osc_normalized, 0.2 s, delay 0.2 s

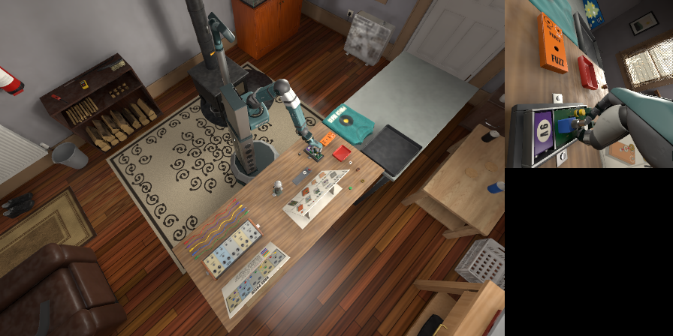R 294 -510 44, -20 -34 -92, 77 -64 7, 6, tips 15 33 124, 15 62 125, 6 46 63. Base. Camera -414 -1037 1551, 14 40 -90, 87 -48 -7

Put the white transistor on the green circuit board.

[0.000, -0.001, 0.102, 0.000, 0.000, 0.000, 0.82, 0.000, -0.006, 0.005, 0.000, 0.000, 0.000, 0.000, 0.000, 0.006, 0.000, 0.000, 0.000]
